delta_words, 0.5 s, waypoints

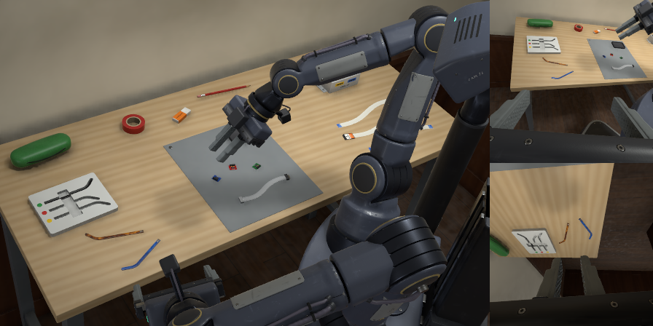R 64 1022 1086, -56 79 -24, 52 11 -85, 24. L -9 939 669, -18 55 81, 94 -15 31, 110. Camera 1250, 8 69 72, 99 -12 0

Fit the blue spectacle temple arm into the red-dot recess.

R left 76 down 59 near 64 tipaway 21 ccw 9 tipright 21 L right 0 tipaway 0
